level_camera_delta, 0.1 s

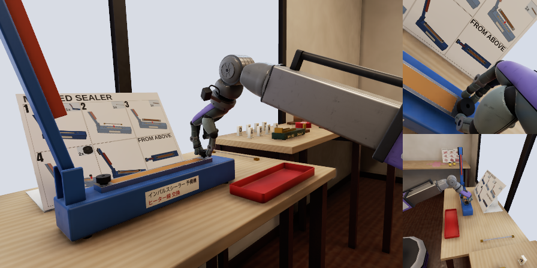R 2 138 682, 0 100 0, -65 0 76, 25, tips 16 27 122, 24 67 123, 7 68 123, -8 31 74, -17 31 65. Base. Camera 236, 0 13 99, 100 4 0

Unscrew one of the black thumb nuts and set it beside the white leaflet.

R500500500500547500501t500501500i500502500m499500500r500500500l500500500 B500500500
